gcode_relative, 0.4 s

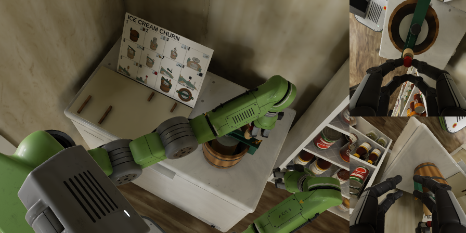R 580 -242 261, 27 36 -89, -80 60 0, 21, tips 18 -19 147, 18 19 147, -18 19 147, -18 -19 147. L 630 -79 316, 0 0 -100, 87 49 0, 13, tips 18 14 146, 18 -15 146, -18 -4 145, -18 5 145. Base. Camera 97 -167 1370, 32 29 -90, 66 -75 0

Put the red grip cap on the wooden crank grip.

T1 G91 G1 X0.0 Y0.0 Z0.0 A0.0 B0.0 C0.0 S21.5
T2 G91 G1 X0.8 Y2.3 Z-5.4 A-0.3 B0.4 C0.0 S0.0
